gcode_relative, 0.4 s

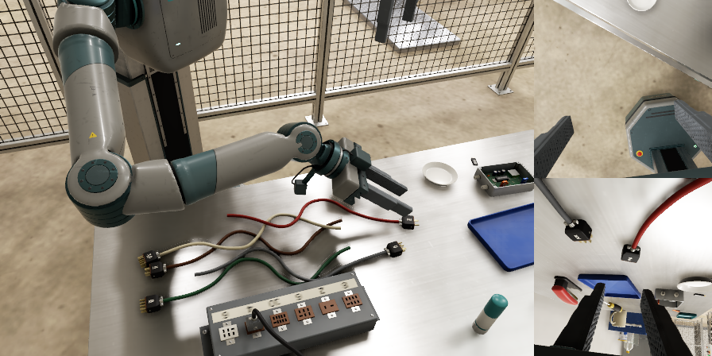R 758 -61 85, 68 48 -55, -58 82 0, 46. L 556 229 292, 0 0 -100, 0 -100 0, 128. Camera 906 -668 697, -46 55 -70, 78 63 -1

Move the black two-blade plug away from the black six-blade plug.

T1 G91 G1 X0.6 Y5.9 Z-17.9 A0.9 B-1.1 C-2.1 S45.7
